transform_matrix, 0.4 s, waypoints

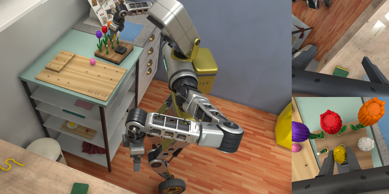R 358 -492 138, 28 -19 -94, -55 -83 0, 28. L 291 431 234, 0 0 -100, 0 100 0, 110. Base. Camera 342 888 1056, -11 -67 -74, -99 11 5
right matrix: 0.785 -0.551 0.283 0.358 -0.518 -0.835 -0.188 -0.492 0.340 0.001 -0.941 0.138; gripper: 0.028
left matrix: -1.000 -0.001 0.001 0.291 -0.001 1.000 0.002 0.431 -0.001 0.002 -1.000 0.234; gripper: 0.110
base: 0.000 0.000 0.000

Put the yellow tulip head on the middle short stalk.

right matrix: 0.787 -0.548 0.284 0.366 -0.514 -0.837 -0.191 -0.497 0.342 0.004 -0.940 0.118; gripper: 0.027
left matrix: -1.000 -0.001 0.001 0.291 -0.001 1.000 0.001 0.431 -0.001 0.001 -1.000 0.235
base: 0.001 0.000 0.000
